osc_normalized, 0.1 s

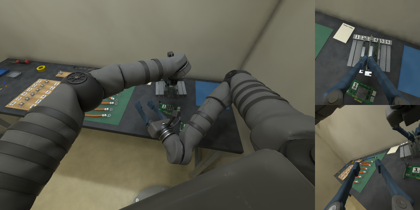R 460 -90 135, 97 23 1, 21 -88 -43, 51. L 604 -278 97, 56 -16 -82, -31 -95 -3, 0. Camera 93 -25 572, 61 -21 -77, -33 -94 0

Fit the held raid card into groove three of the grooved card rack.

[0.000, 0.000, 0.000, 0.000, 0.000, 0.000, 0.17, 0.000, 0.000, 0.000, 0.000, 0.000, 0.000, 1.00]
